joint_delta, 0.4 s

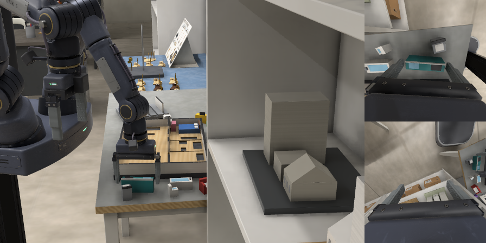R joints -4 9 -31 92 -14 72 -23, 386 -431 338, 0 0 -100, 0 100 0, 110. L joints -56 73 -30 94 27 33 118, 403 -73 39, 0 0 -100, -99 -17 0, 110. Torso joints 590. Base. Camera 888 -1392 709, -24 91 -33, 97 25 -2

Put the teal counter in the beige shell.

L500501499499500503501476 B500500500
